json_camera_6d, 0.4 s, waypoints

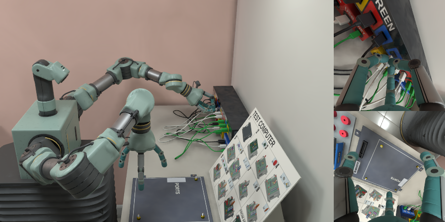R -79 192 1138, 0 91 41, -2 -41 91, 142, tips 0 -82 147, 71 41 147, -71 41 147. L 224 -13 1722, 81 52 27, 58 -76 -30, 5, tips 0 5 141, 13 -2 143, -13 -3 143. Base. Camera 805, 0 -91 -41
{"right": {"position": [-0.079, 0.192, 1.138], "rotation": [-1.000, 0.011, -0.022, -0.024, -0.409, 0.912], "gripper": 0.142, "thumb": [0.000, -0.082, 0.147], "index": [0.071, 0.041, 0.147], "middle": [-0.071, 0.041, 0.147]}, "left": {"position": [0.224, -0.013, 1.722], "rotation": [-0.047, -0.402, 0.915, 0.581, -0.756, -0.302], "gripper": 0.005, "thumb": [0.000, 0.005, 0.141], "index": [0.013, -0.002, 0.143], "middle": [-0.013, -0.003, 0.143]}, "base": [0.000, 0.000, 0.000]}

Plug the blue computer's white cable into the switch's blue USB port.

{"right": {"position": [-0.079, 0.192, 1.139], "rotation": [-1.000, 0.012, -0.022, -0.025, -0.409, 0.912], "gripper": 0.142, "thumb": [0.000, -0.082, 0.147], "index": [0.071, 0.041, 0.147], "middle": [-0.071, 0.041, 0.147]}, "left": {"position": [0.231, -0.013, 1.722], "rotation": [-0.045, -0.410, 0.911, 0.584, -0.750, -0.309], "gripper": 0.005, "thumb": [0.000, -0.001, 0.137], "index": [-0.015, 0.004, 0.125], "middle": [0.015, 0.004, 0.125]}, "base": [0.000, 0.000, 0.000]}
